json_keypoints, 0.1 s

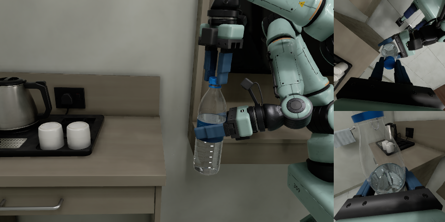R 350 -75 948, 88 -33 -33, -35 -94 1, 69. L 331 -67 1083, 0 -1 -100, -52 85 0, 30. Camera 494 509 1199, -8 -94 -33, -100 7 4
{"right": {"points": [243.9, -34.9, 987.2, 365.6, -33.2, 947.6, 334.2, -116.8, 948.0]}, "left": {"points": [331.8, -66.2, 1203.5, 318.1, -45.4, 1083.4, 344.5, -88.4, 1083.6]}}

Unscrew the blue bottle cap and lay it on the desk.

{"right": {"points": [243.2, -35.1, 988.4, 364.5, -34.9, 949.3, 334.3, -115.3, 949.5]}, "left": {"points": [330.5, -66.0, 1204.5, 311.3, -58.4, 1084.5, 349.5, -73.4, 1084.4]}}
